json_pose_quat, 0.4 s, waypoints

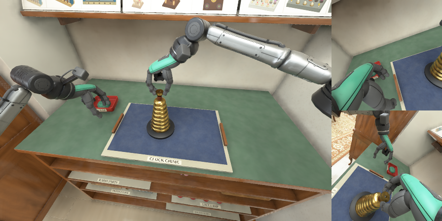R 558 -4 216, -2 0 -100, 32 95 -1, 21, tips 15 28 124, 24 65 125, 6 64 124, -10 40 62, -21 40 56. L 554 221 147, -1 -29 -96, -100 0 1, 59, tips 15 -10 124, 24 -84 126, 6 -84 125, -10 -40 66, -21 -39 59. Base. Camera 163 -5 485, 74 -4 -68, -5 -100 1
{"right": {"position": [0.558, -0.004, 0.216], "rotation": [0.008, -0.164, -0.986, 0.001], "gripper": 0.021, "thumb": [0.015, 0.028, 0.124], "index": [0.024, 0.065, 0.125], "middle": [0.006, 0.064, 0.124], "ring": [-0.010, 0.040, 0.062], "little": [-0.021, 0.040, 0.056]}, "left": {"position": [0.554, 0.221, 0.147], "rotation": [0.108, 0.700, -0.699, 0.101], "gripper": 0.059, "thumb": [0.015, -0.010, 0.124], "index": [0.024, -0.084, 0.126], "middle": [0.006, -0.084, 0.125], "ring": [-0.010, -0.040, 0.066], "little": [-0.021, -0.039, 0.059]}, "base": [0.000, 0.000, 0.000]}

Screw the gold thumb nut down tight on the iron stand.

{"right": {"position": [0.558, -0.004, 0.217], "rotation": [0.006, -0.513, -0.858, 0.004], "gripper": 0.006, "thumb": [0.017, 0.046, 0.119], "index": [0.023, 0.057, 0.123], "middle": [0.006, 0.058, 0.122], "ring": [-0.010, 0.040, 0.058], "little": [-0.021, 0.040, 0.053]}, "left": {"thumb": [0.015, -0.009, 0.124]}}
